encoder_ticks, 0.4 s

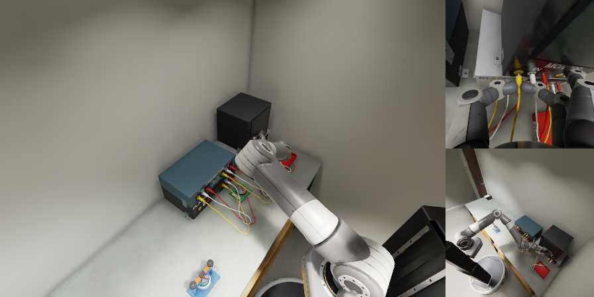R joints 34 69 -55 100 122 59 -61, 336 -714 136, 44 -65 -62, -59 -73 35, 4, tips 0 -16 159, 30 94 176, 0 11 162, -30 94 176. Torso joints 822. Base. Camera 379 271 1017, 10 -74 -67, -99 -13 -1
2435,2830,1423,3180,3435,2717,1352,4,0,-16,159,30,94,176,0,11,162,-30,94,176,822,0,0,2048

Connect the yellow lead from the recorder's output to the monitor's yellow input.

2450,2840,1428,3193,3453,2787,1284,15,0,-23,159,30,99,174,0,19,162,-30,99,174,822,0,0,2048
